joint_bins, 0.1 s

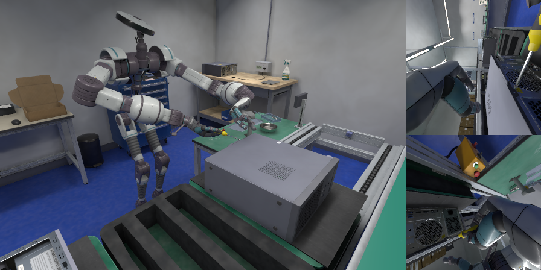R joints 106 42 -115 111 -23 -34 -20, 798 -30 1011, 97 18 17, -2 74 -67, 7, tips 23 38 153, 25 75 155, 9 56 79. L joints 86 19 -55 64 -79 30 80, 1011 -59 1108, 83 -31 -48, 16 93 -32, 24, tips 21 -27 153, 22 -89 155, 9 -54 93. Torso joints 496. Base. Camera 1519 -888 1496, -63 66 -41, 72 69 -1

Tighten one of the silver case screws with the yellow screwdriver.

139 121 121 130 163 118 88 0 128 128 128 128 128 128 128 128 128 128 128 128 128 128 128 128 51 128 128 128 128 128 128 128 128 128 128 128 128 128
